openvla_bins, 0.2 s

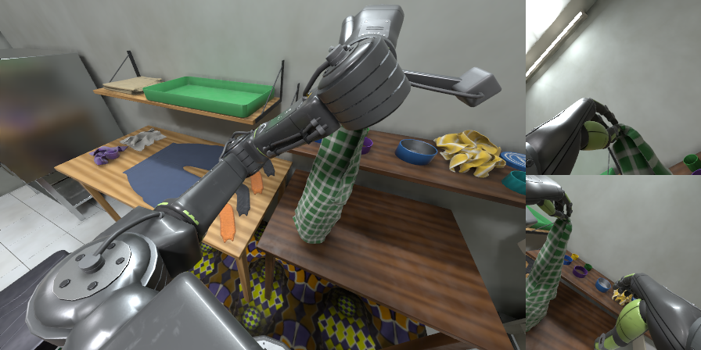R 383 -6 182, 4 42 90, 31 -87 39, 90, tips 15 -6 124, 21 99 125, 4 99 125, -13 100 122, -28 98 106. L 198 -214 329, 34 -16 93, -20 95 24, 0, tips 21 -55 120, 20 -69 125, 4 -43 122, -13 -54 121, -28 -56 109. Base. Head 38 40. Camera 1446, 0 -76 -64

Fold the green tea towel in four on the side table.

128 128 128 128 128 128 241 128 128 128 128 128 128 128 128 128 128 128 128 128 128 128 132 130 126 128 128 128 0 128 128 128 128 128 128 128 128 128 128 128 128 128 128 128 128 132 128 128 128
